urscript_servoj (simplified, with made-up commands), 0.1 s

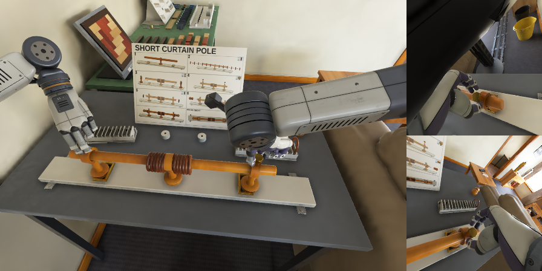R joints 106 25 -105 124 74 -103 139, 451 -100 157, 0 0 -100, 73 -68 0, 31, tips 14 23 124, 24 69 125, 6 69 125, -9 41 61, -22 40 55. L joints 78 64 -72 86 119 -112 -110, 450 369 157, 0 -1 -100, 77 64 0, 31, tips 15 -24 124, 24 -69 126, 6 -70 125, -10 -40 61, -22 -40 55. Torso joints 627. Base. Camera 130 8 559, 69 7 -72, 10 -100 0
right: servoj([1.8554, 0.4352, -1.8370, 2.1574, 1.2915, -1.8044, 2.4267])
right: rq_move(174)
right: set_thumb([0.014, 0.023, 0.124])
right: set_index([0.024, 0.069, 0.125])
right: set_middle([0.006, 0.069, 0.125])
right: set_ring([-0.009, 0.041, 0.061])
right: set_little([-0.022, 0.040, 0.055])
left: servoj([1.3599, 1.1114, -1.2629, 1.5025, 2.0764, -1.9565, -1.9282])
left: rq_move(173)
left: set_thumb([0.015, -0.024, 0.124])
left: set_index([0.024, -0.069, 0.126])
left: set_middle([0.006, -0.070, 0.125])
left: set_ring([-0.010, -0.040, 0.061])
left: set_little([-0.022, -0.040, 0.055])
set_torso([0.627])
set_base([0.000, 0.000, 0.0000])

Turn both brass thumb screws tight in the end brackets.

right: servoj([1.8551, 0.4350, -1.8367, 2.1570, 1.2924, -1.8047, 2.4249])
right: rq_move(176)
right: set_thumb([0.015, 0.025, 0.125])
right: set_middle([0.006, 0.069, 0.126])
right: set_ring([-0.010, 0.040, 0.064])
right: set_little([-0.022, 0.040, 0.058])
left: servoj([1.3598, 1.1115, -1.2633, 1.5025, 2.0758, -1.9561, -1.9274])
left: rq_move(174)
left: set_thumb([0.015, -0.025, 0.124])
left: set_index([0.024, -0.070, 0.126])
left: set_ring([-0.010, -0.040, 0.064])
left: set_little([-0.022, -0.039, 0.056])
set_base([0.000, 0.000, -0.0002])
